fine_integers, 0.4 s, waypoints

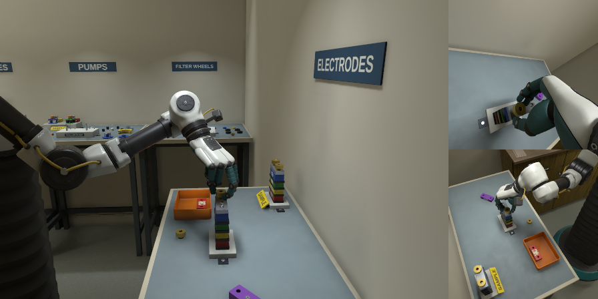R 538 -374 137, 0 0 -100, 33 -94 0, 29, tips 15 24 125, 25 68 126, 7 68 125, -10 43 56, -22 42 51. Base. Camera 196 -998 432, 48 84 -26, 87 -49 0
53804,-37371,13679,-30954,-5260,53,2871,1513,2426,12494,2494,6773,12579,675,6821,12509,-1001,4259,5580,-2187,4181,5094,0,0,0

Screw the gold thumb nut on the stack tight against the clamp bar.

53922,-37359,13743,-26175,-17376,-7,2814,1516,2524,12392,2390,6841,12577,695,6823,12506,-990,4064,6375,-2149,3978,5694,8,-8,3
